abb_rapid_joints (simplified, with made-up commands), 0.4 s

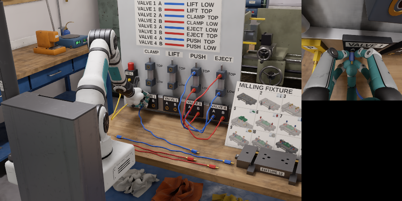R joints -23 51 86 91 -20 66, 792 223 66, 72 -7 -70, -56 -65 -51, 22, tips 0 -24 147, 23 -7 147, 4 12 145, 12 -17 93, -12 0 145. Torso joints 716. Base. Camera -719 -664 799, 81 45 -38, 47 -88 -3
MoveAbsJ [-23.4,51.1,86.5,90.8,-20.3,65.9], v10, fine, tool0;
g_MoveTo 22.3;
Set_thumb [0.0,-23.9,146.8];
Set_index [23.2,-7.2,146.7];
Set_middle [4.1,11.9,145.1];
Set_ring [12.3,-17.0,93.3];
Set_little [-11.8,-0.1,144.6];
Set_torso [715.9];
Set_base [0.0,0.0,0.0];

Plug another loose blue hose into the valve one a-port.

MoveAbsJ [-23.7,50.6,88.2,86.4,-20.6,70.7], v50, fine, tool0;
g_MoveTo 6.0;
Set_thumb [0.0,-24.5,146.4];
Set_index [23.4,-6.8,146.6];
Set_middle [-2.0,1.1,138.2];
Set_ring [12.0,-16.7,94.0];
Set_little [-0.8,2.5,138.4];
Set_base [0.3,0.0,0.0];
